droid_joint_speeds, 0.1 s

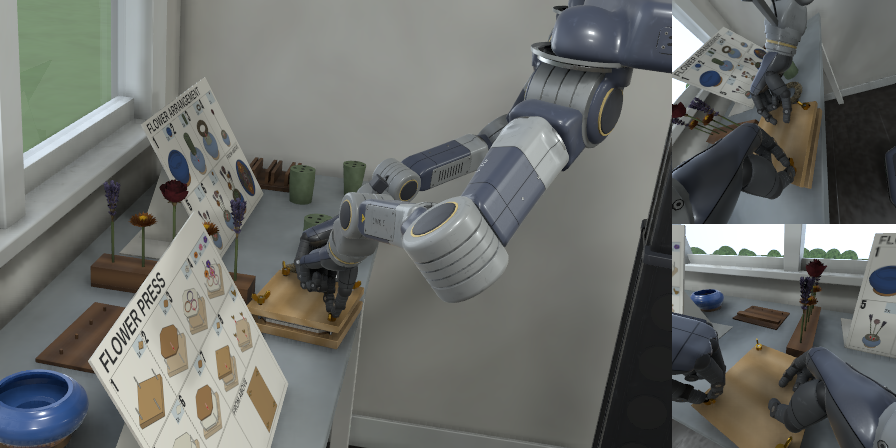R joints 49 40 -106 91 28 -31 63, 450 30 56, -9 57 -82, 98 17 1, 10, tips 20 28 123, 17 62 123, 7 44 73, -10 41 65, -21 39 58. L joints 66 63 -120 107 48 -36 8, 392 125 65, 0 0 -100, -65 76 0, 0, tips 18 -41 122, 16 -57 124, 6 -44 66, -10 -41 58, -22 -41 53. Torso joints 656. Base. Camera 73 1392 730, 23 -90 -37, -96 -28 9

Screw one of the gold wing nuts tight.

[0.00, 0.00, 0.00, 0.00, -0.01, -0.01, 0.00, 0.78, 0.000, 0.000, 0.000, 0.000, 0.000, 0.000, 0.000, 0.000, 0.000, 0.000, 0.000, 0.000, 0.000, 0.000, 0.000, -0.41, 0.54, -0.22, -0.23, 1.28, 0.53, -1.19, 0.98, 0.000, 0.000, 0.000, 0.001, -0.016, 0.006, 0.000, 0.006, 0.011, 0.000, 0.002, 0.011, -0.002, 0.005, 0.010, 0.000, 0.000, 0.000, 0.00]
